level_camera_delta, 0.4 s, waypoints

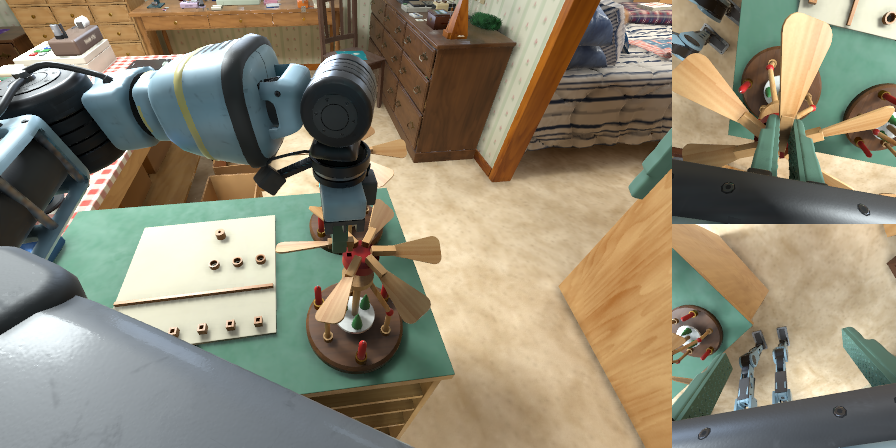R 384 209 240, 0 100 0, 93 0 -38, 110. L 4 344 304, 0 100 -1, -12 0 99, 11. Base. Camera 616, 0 71 70, 100 0 0

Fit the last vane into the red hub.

R500500500 L500507500500501500489 B500500500
